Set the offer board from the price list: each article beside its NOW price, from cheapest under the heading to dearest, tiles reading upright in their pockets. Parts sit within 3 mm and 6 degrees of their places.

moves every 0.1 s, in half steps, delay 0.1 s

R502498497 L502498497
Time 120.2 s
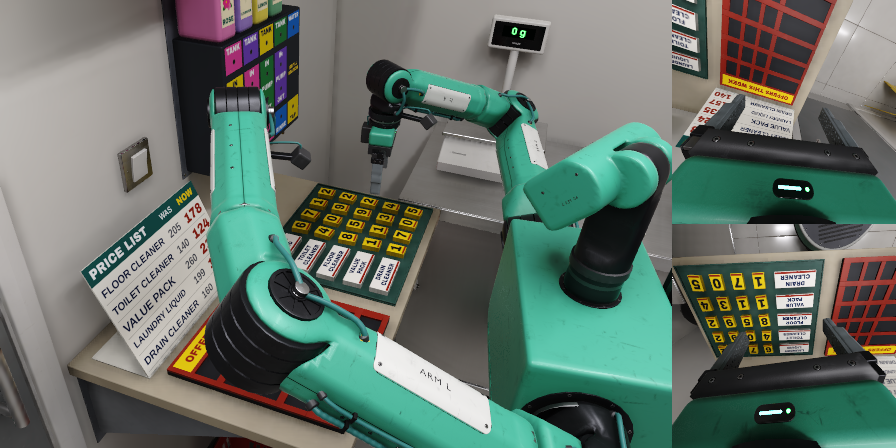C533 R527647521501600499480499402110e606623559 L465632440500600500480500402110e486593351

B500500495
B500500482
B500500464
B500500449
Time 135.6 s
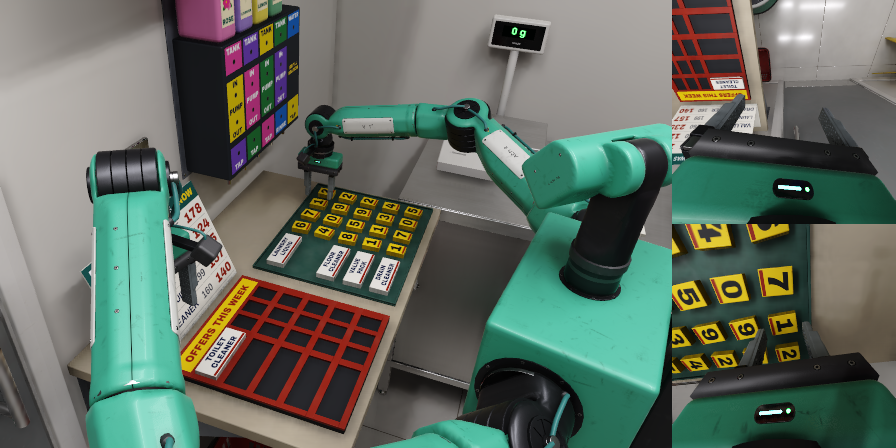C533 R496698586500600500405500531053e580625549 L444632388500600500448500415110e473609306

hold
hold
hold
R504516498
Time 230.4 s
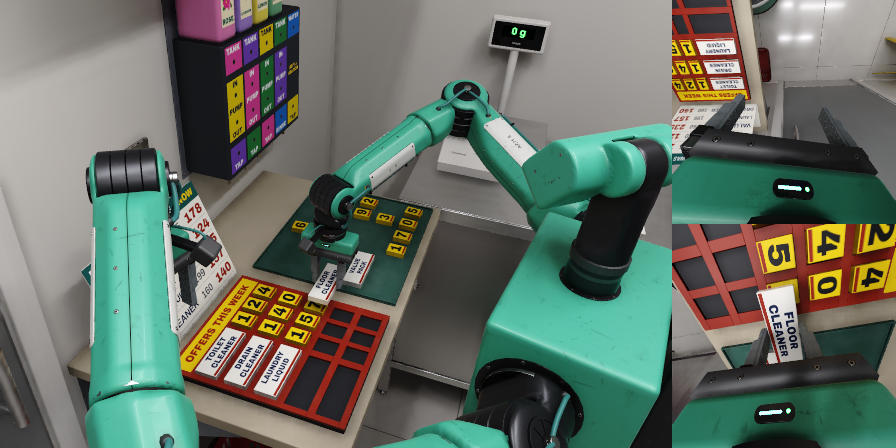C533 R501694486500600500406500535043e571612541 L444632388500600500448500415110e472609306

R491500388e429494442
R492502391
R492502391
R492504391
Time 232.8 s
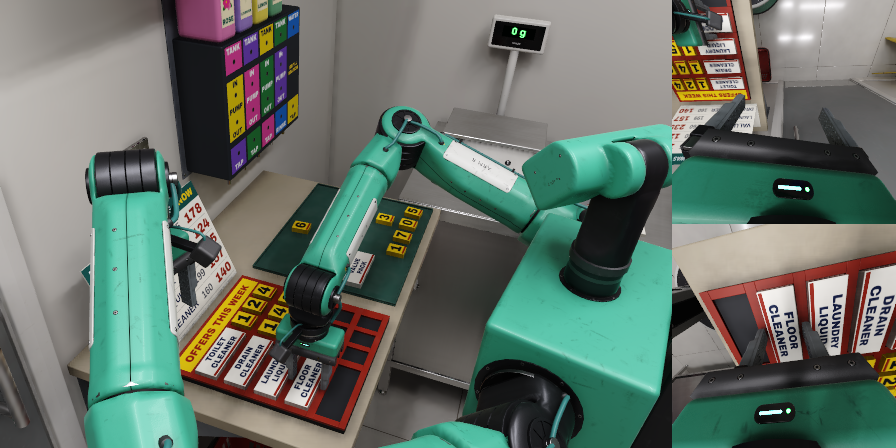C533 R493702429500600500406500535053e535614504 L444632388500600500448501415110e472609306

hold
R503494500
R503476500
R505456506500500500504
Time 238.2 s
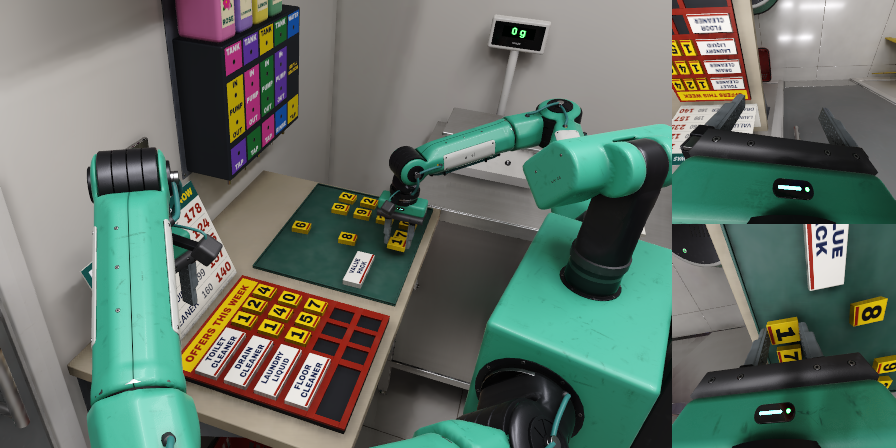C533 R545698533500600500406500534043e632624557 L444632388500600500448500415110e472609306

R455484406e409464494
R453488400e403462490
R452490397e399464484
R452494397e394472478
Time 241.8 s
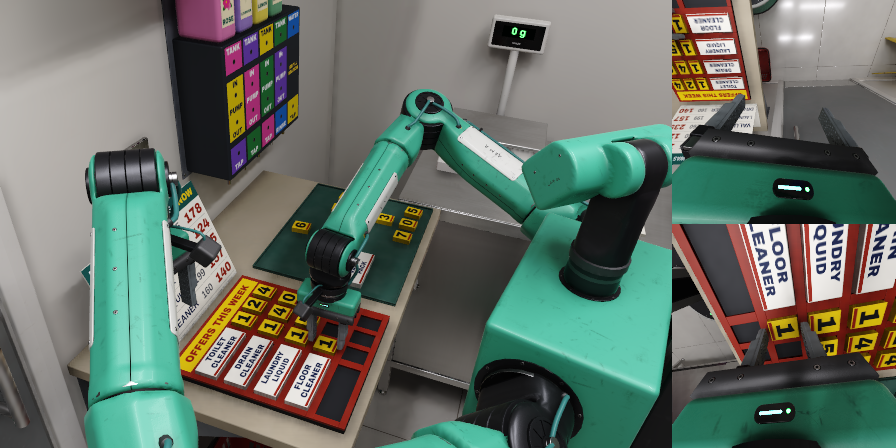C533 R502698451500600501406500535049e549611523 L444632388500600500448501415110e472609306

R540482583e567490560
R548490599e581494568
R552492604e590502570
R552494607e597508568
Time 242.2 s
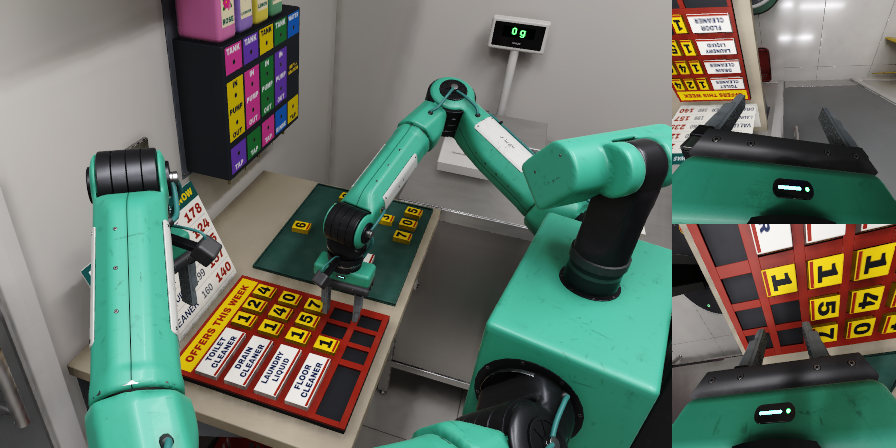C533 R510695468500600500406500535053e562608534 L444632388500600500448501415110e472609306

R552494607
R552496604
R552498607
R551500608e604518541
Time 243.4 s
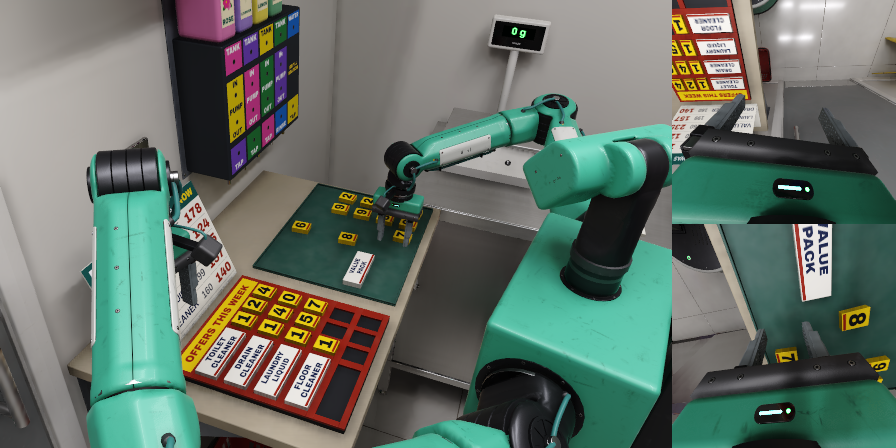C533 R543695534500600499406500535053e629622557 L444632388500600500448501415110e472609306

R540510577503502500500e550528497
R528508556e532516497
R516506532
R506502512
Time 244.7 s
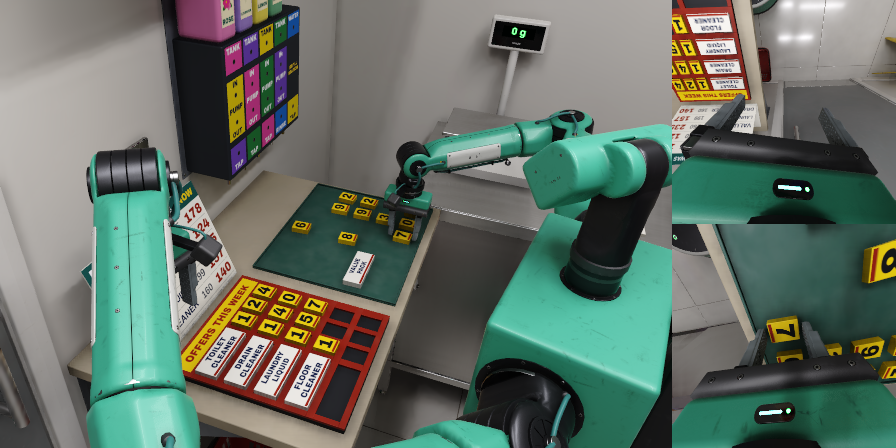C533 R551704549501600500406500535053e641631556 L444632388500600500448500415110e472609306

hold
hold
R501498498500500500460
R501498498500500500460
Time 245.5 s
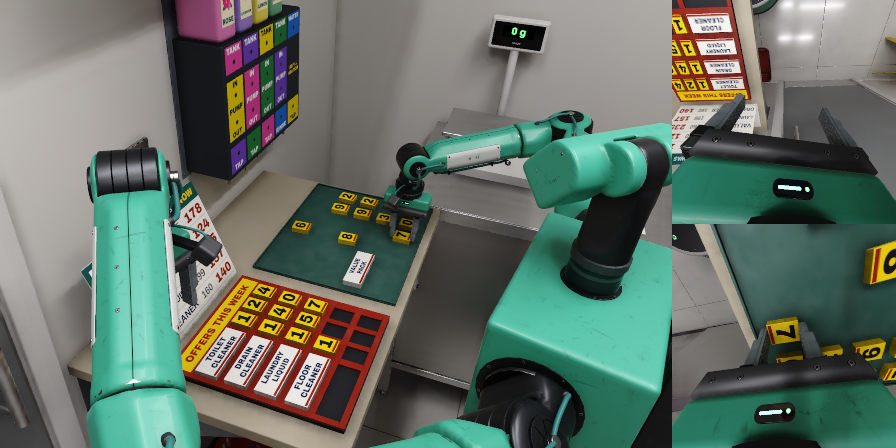C533 R550704549500600500406500535043e641632557 L444632388500600500448500415110e472609306

R499452494
R486452465
R469466432
R457480408e431468506
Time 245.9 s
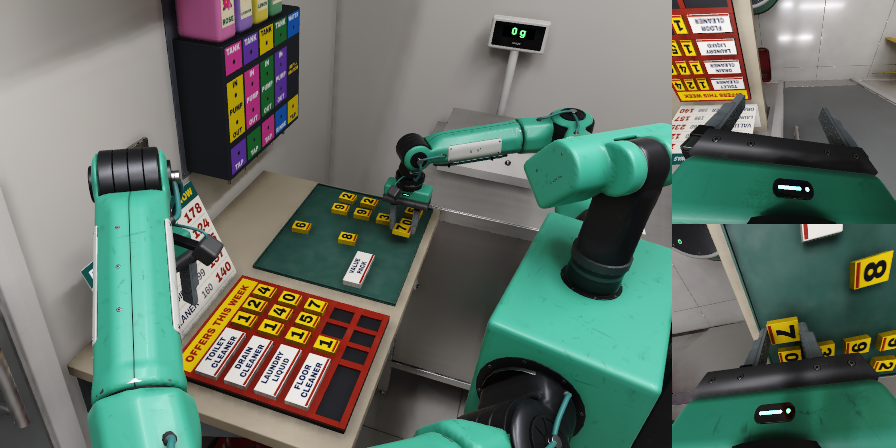C533 R548697545500600500406500535043e641630556 L444632388500600500448500415110e472609306

R451486398e418464503
R450490393e412466501
R450492393e401468496
R452494391e399468492
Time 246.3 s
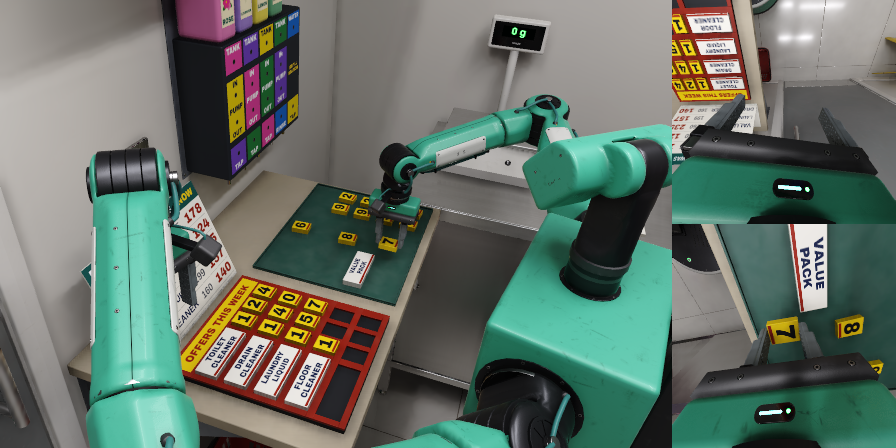C533 R537694524501600501406500535043e625623557 L444632388500600500448500415110e472609306

R450496393e394472485
R450498393e391476478
R452500394e389480472
R452502394499498502500e388482463
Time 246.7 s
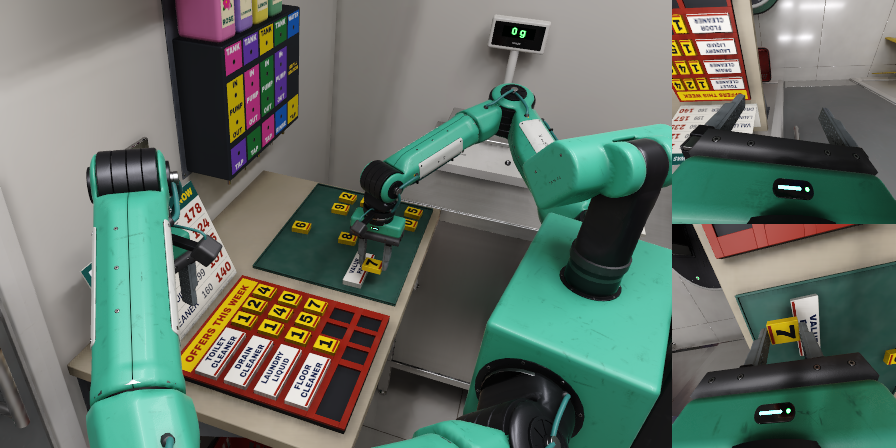C533 R526694502501600501406500535043e602617555 L444632388500600500448500415110e472609306

R449504394e388486456
R449506394e388490449
R451506396e394496445
R456508402e402500441
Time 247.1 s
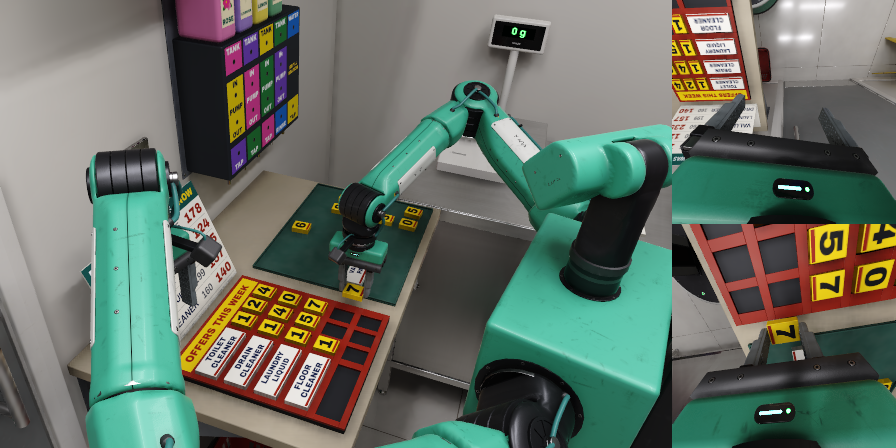C533 R515695480500600501406500535043e579613546 L444632388500600500448500415110e472609306

R462512411e415504444
R470512433e436506455
R481510456e457508470
R493504480e481506488
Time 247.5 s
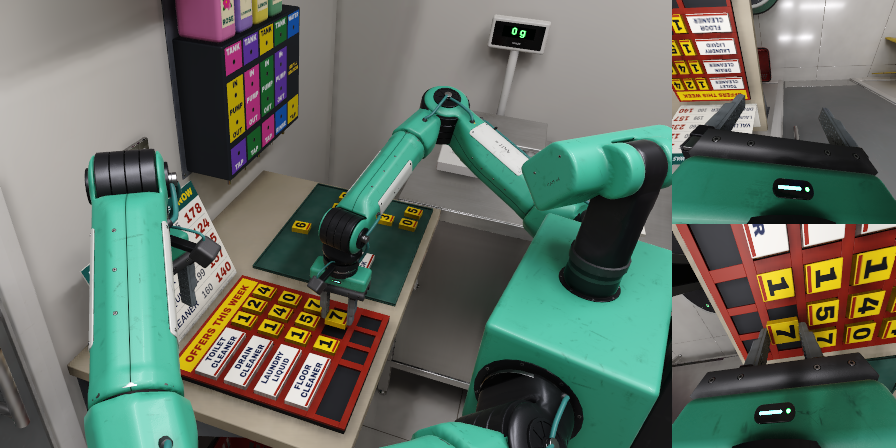C533 R506697464500600501406500535043e560613534 L444632388500600500448501415110e472609306

Re494504495
hold
R502498501
hold
hold
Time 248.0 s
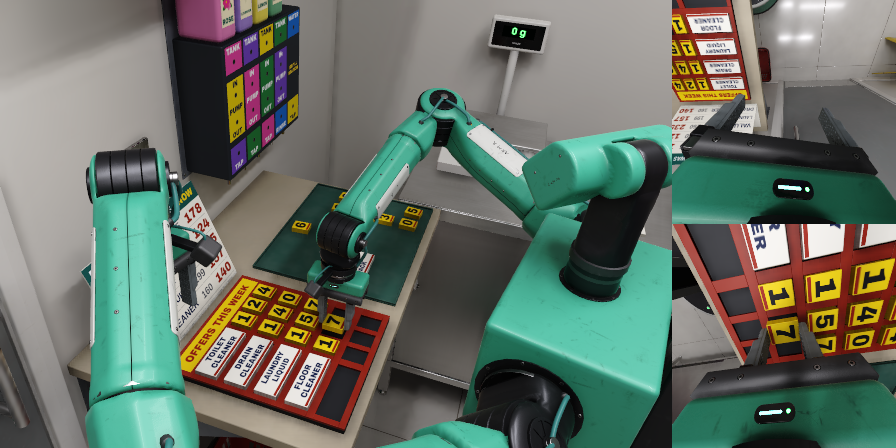C533 R506698462500600501406500535043e558614533 L444632388500600500448501415110e472609306

R503498502
hold
R503498502
hold
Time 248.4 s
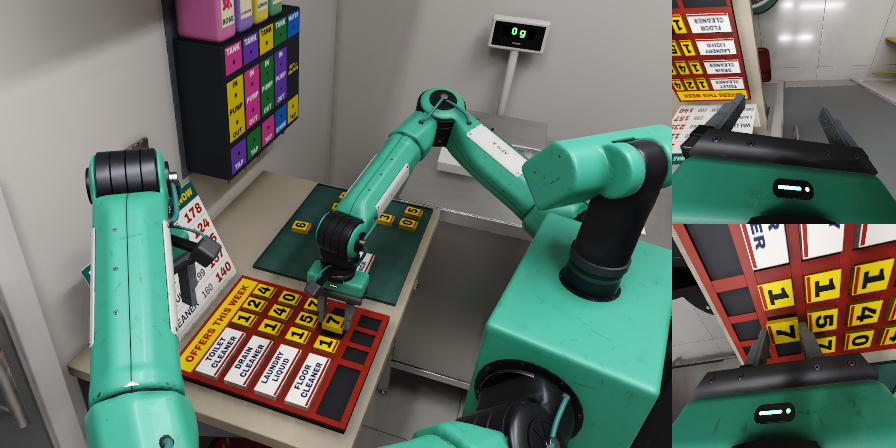C533 R506698462500600501406500534043e558614533 L444632388500600500448501415110e472609306

hold
R503512502
R504522501500498500500
R504524501
R503518500
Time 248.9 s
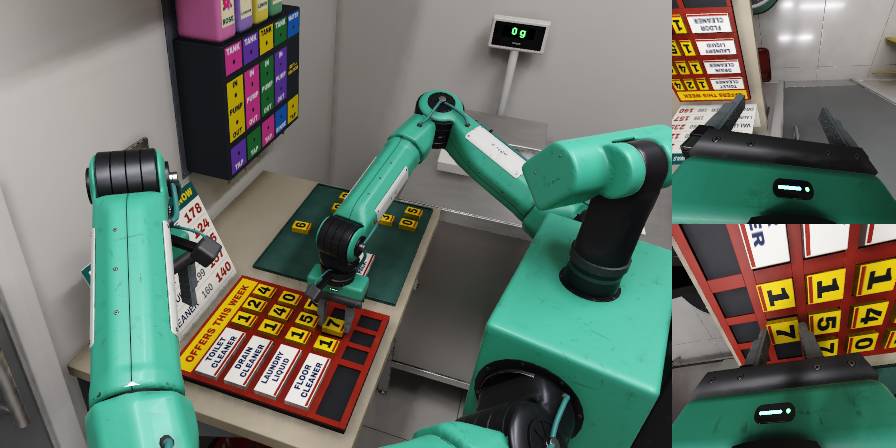C533 R506701462500600501406500534043e558615533 L444632388500600500448501415110e472609306

hold
hold
hold
R503502500500500500510
R503502500500500500506
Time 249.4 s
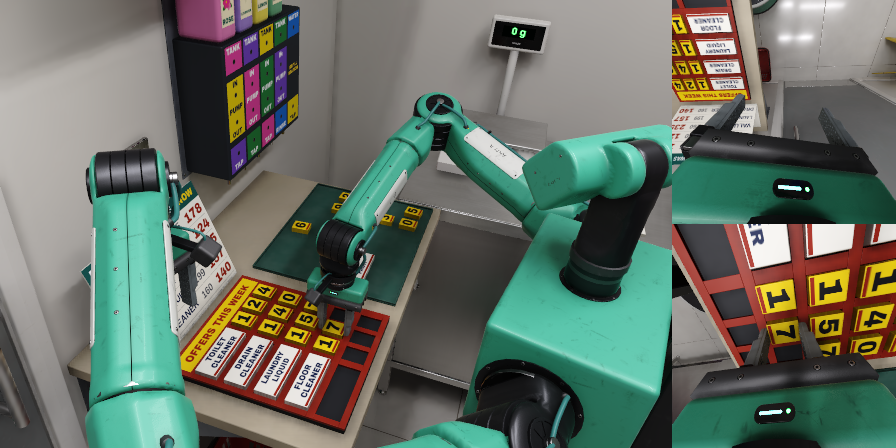C533 R506702462500600501406500534043e557616533 L444632388500600500448501415110e472609306

hold
hold
R503494502
R503474502
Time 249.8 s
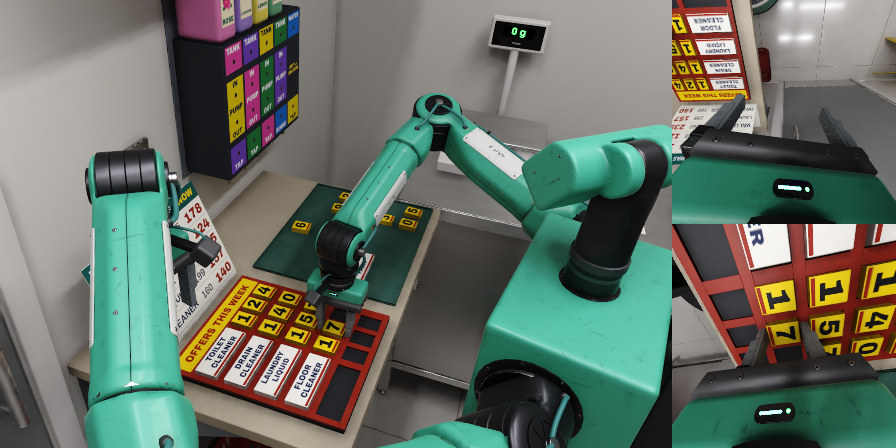C533 R506703462500600501406500534049e557617533 L444632388500600500448501415110e472609306

R502456507499500502504
R505458536
R510474573500498500500e554494541
R513486600e567498548
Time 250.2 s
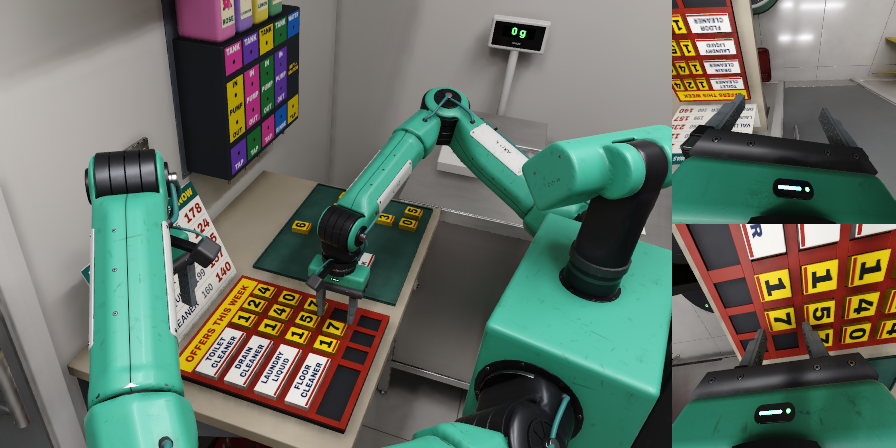C533 R506696467500600500406500533053e561614535 L444632387500600501448501415110e472609306

R512490611500498500500
R512494614500496500500
R512496614
R512498614
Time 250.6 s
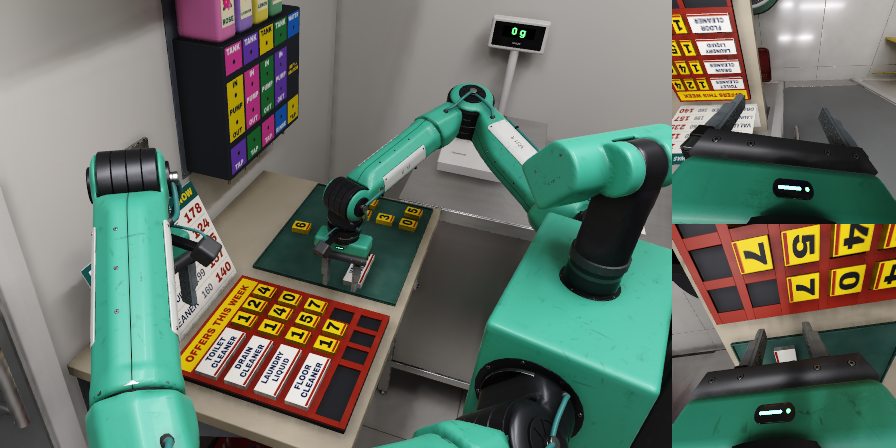C533 R509694490500600500405500531053e577615545 L444632388500600500448501415110e472609306

R512498614501498498500e566516532
R514500615501496498500e561512526
R512502614502496501500e559512522
R512504614
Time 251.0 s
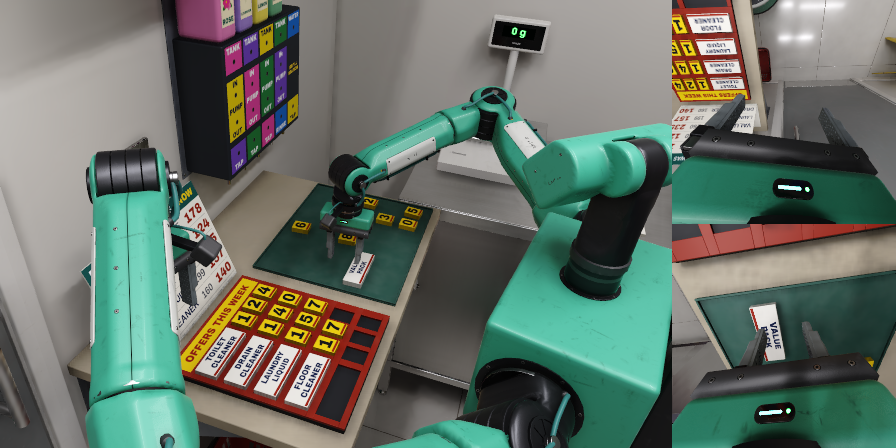C533 R512694514500600500404501529053e591618552 L444632388500600500448501415110e472609306

R510506613502498501500
R511508606500496500500
R511512596
R509512572
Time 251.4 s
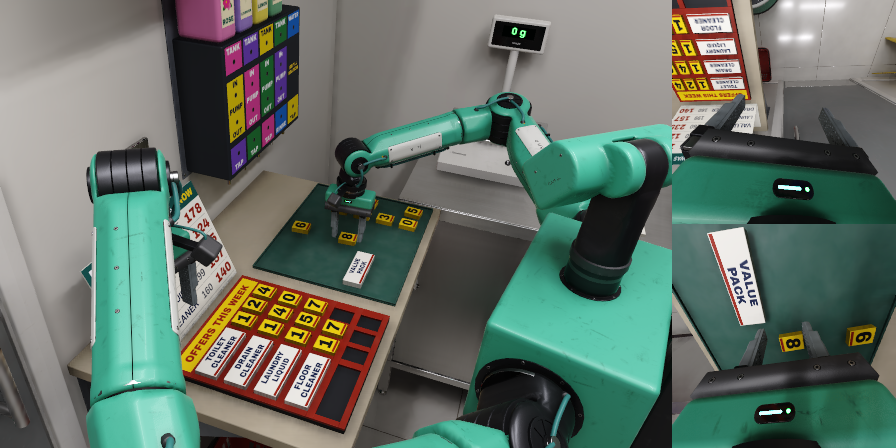C533 R514696537500600499404500527053e602622556 L444632388500600500448500415110e472609306

R507508548503498500500e506504502
R503504522e500498500
Re496498499
hold
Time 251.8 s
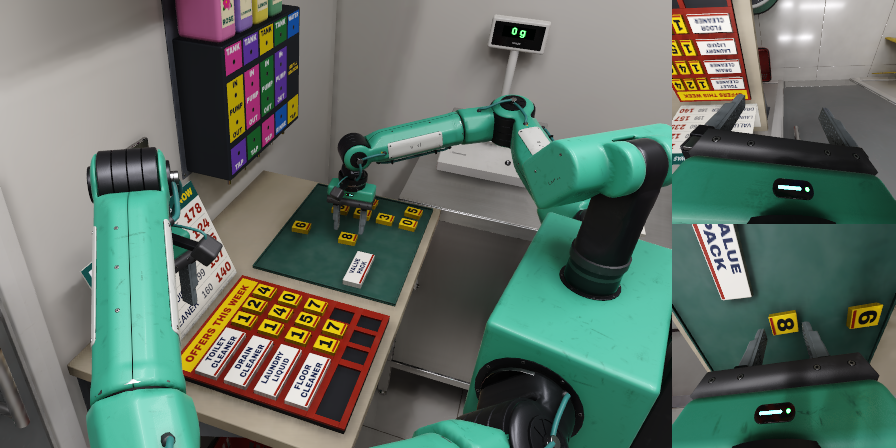C533 R515698546500600500403500526053e606624557 L444632388500600500448500415110e473609306

hold
R503498500
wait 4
R501514498
R501530498
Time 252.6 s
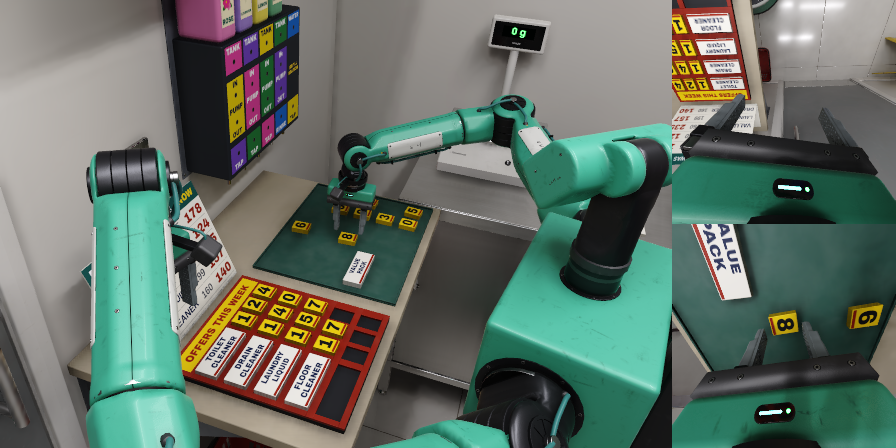C533 R515698546500600500403500526053e605624557 L444632388500600500448500415110e472609306

R501532498
R503520500
R503508500
R504504498
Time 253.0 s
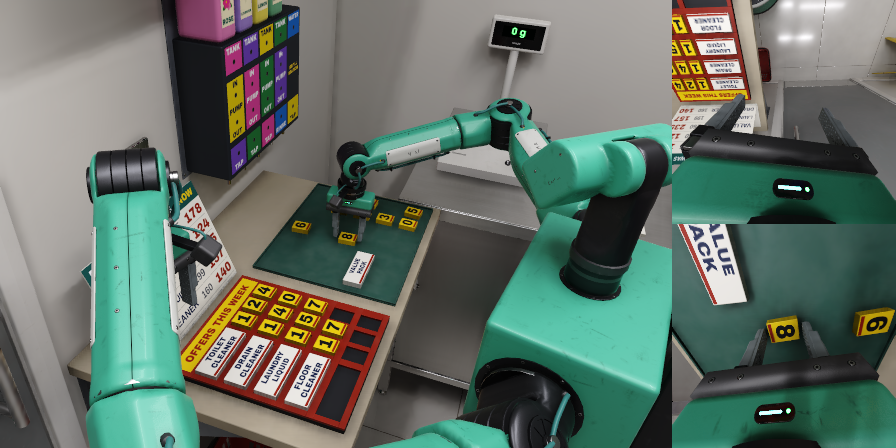C533 R515704546500600500403500526053e604626557 L444632388500600500448500415110e472609306

hold
hold
R500498500500500500460
R500498500500500500460
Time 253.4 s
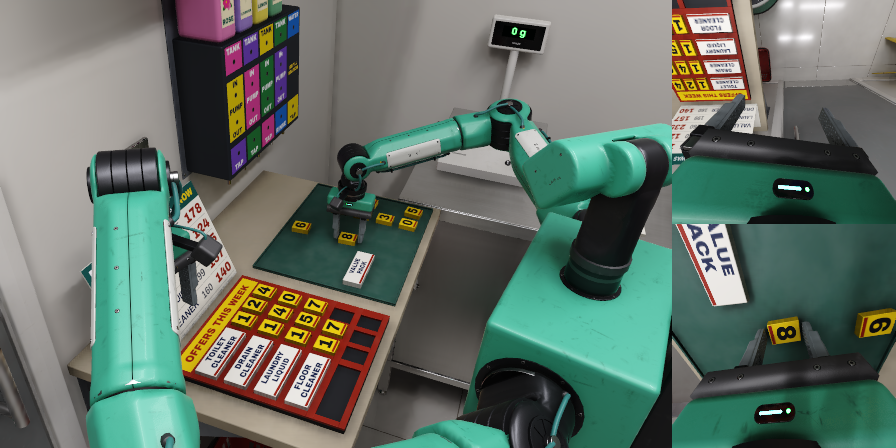C533 R515704546500600500403500526053e605627557 L444632388500600500448500415110e472609306

R501498498500500500460
R503498500500500500490
R503494500500500500490
R503472500500500500490
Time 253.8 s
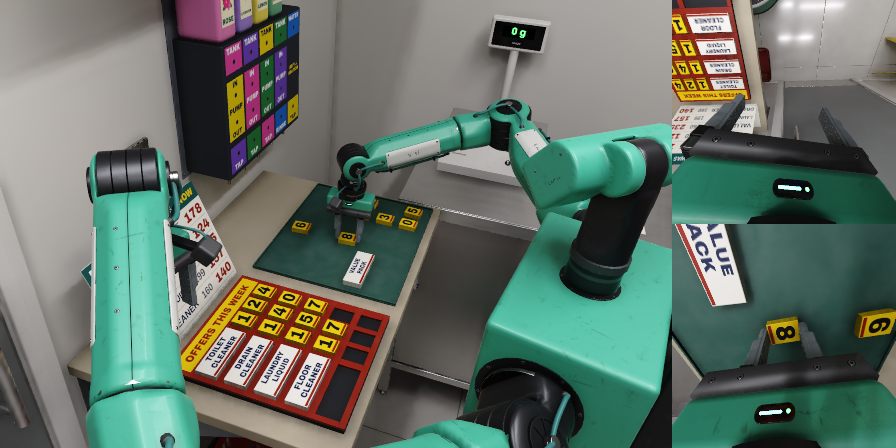C533 R515704546500600500403500526043e604627557 L444632388500600500448500415110e472609306

R502452491
R500452463500502500500
R498464429500504500500e483476492
R496476402e468474489
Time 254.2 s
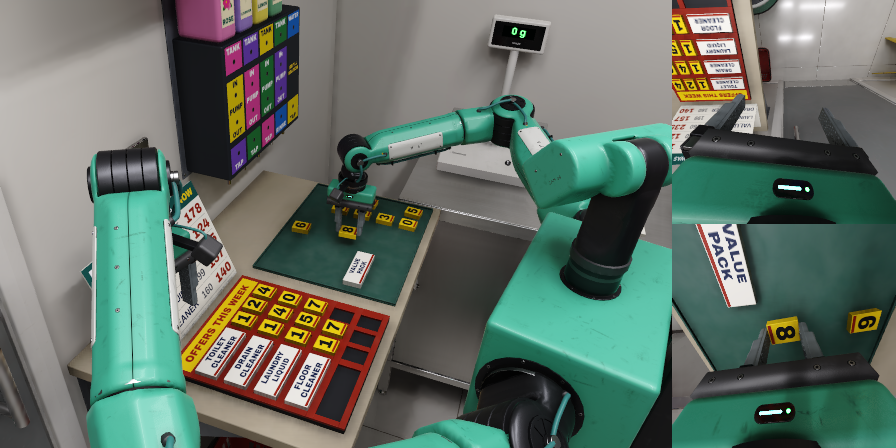C533 R515697541500600500404500527043e605624557 L444632388500600500448500415110e472609306

R496484389500502500500e458478486
R496490382500504500500e452480484
R496494382499504502500
R498496383497504500500
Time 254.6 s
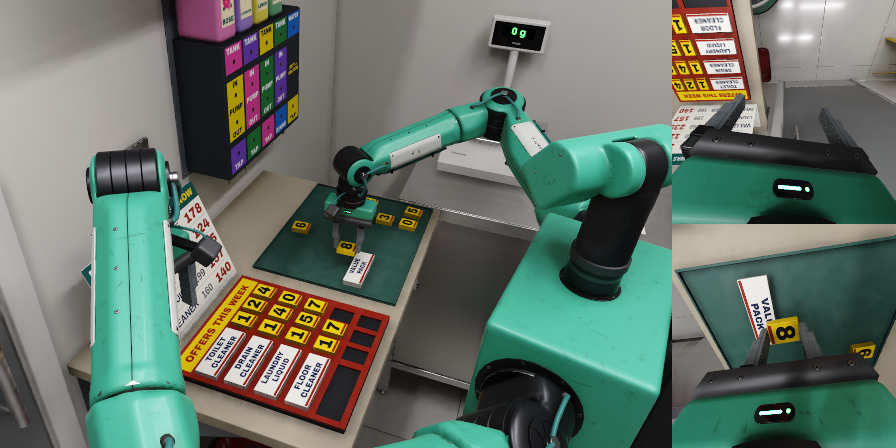C533 R513694518500600501404500529043e598619554 L444632388500600500448500415110e472609306

R498502383
R496504385500504500500e427484468
R496508385e422482461
R496510392500504500500
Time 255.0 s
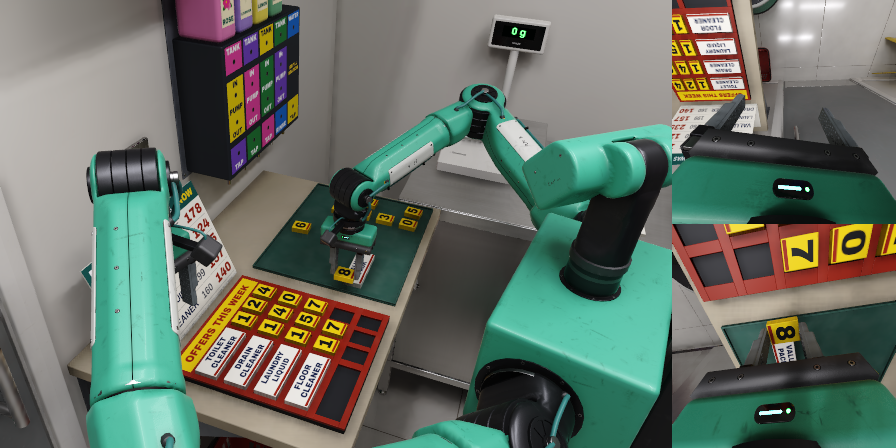C533 R511694494500600501405500532043e584616549 L444632388500600500448500415110e472609306

R498514403
R500514427497502500500
R502512451497502500500
R502506477
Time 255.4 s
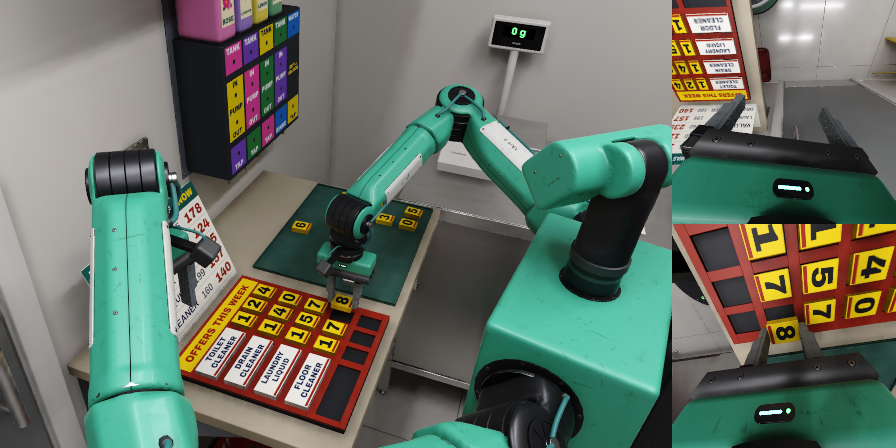C533 R510697476500600501406500534043e570615542 L444632388500600500448501415110e472609306

hold
hold
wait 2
R503510500
R501520498
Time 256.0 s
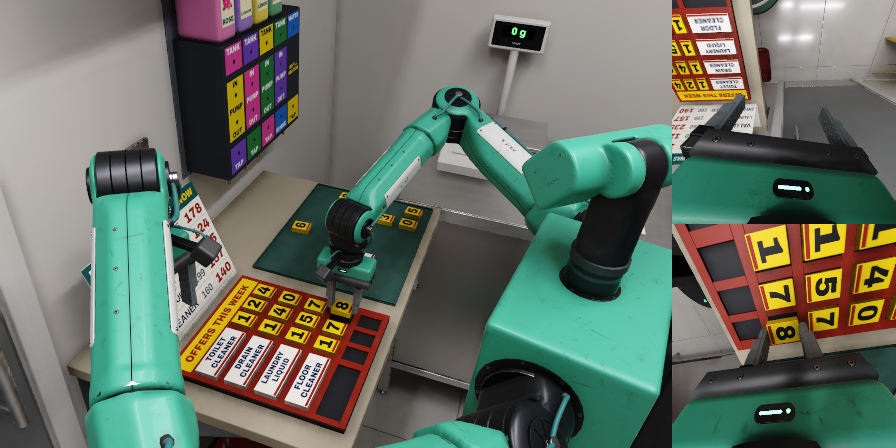C533 R510698474500600500406500534043e568615540 L444632388500600500448501415110e472609306

R502524501
R502518501
hold
R503502500
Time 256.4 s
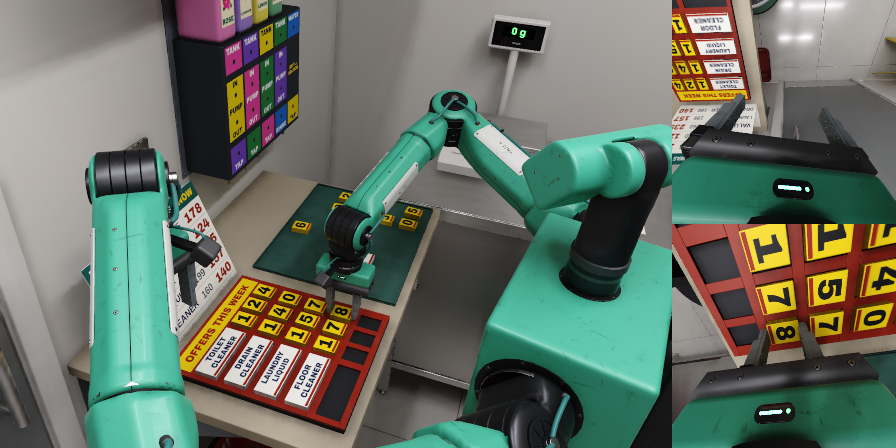C533 R510702474500600500406500534043e567618540 L444632388500600500448501415110e472609306

hold
hold
R503502500500500500510
R503502500500500500506
hold
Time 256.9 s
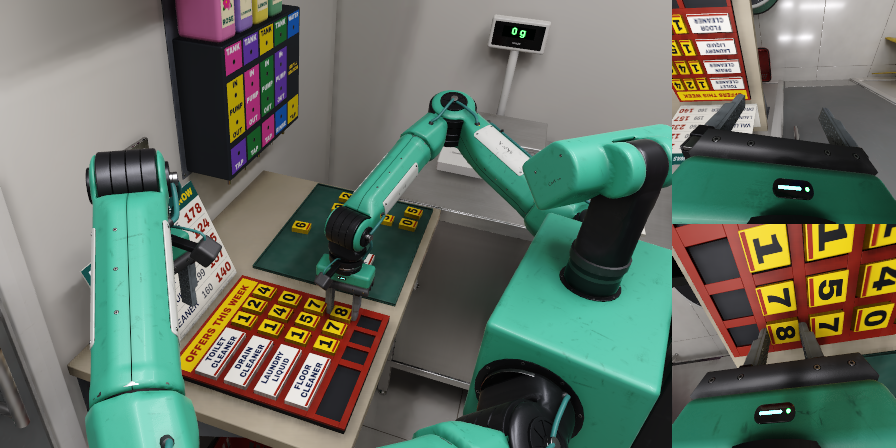C533 R510702474500600501406500534052e566617540 L444632388500600500448501415110e472609306

hold
R503486502
R503464502e508478499
R507454518499500502504
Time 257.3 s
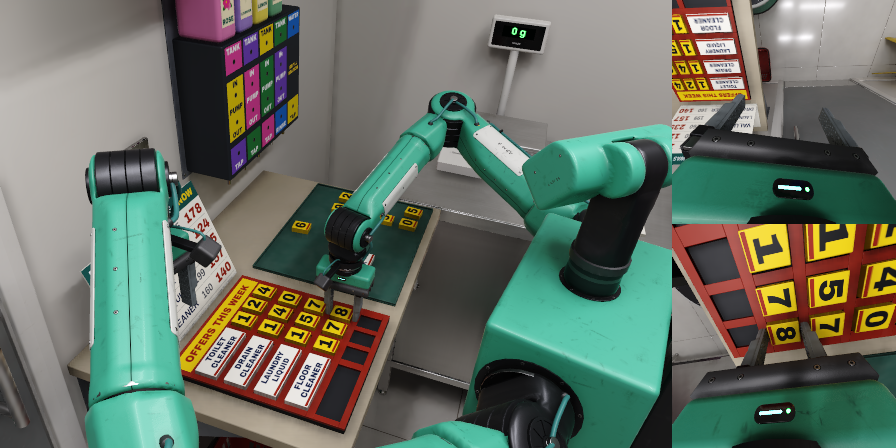C533 R510702474500600500406500534049e566617540 L444632388500600500448501415110e472609306

R514462545
R521476576500498500500
R526488595
R529494602e580510540
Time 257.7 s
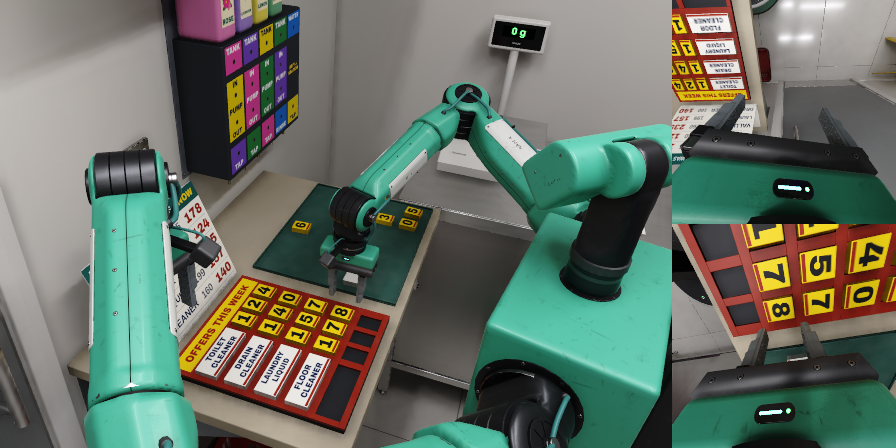C533 R512695482500600500406500534049e576614545 L444632388500600500448501415110e472609306

R526500602e579510534
R525504596
R524512591
R521514576
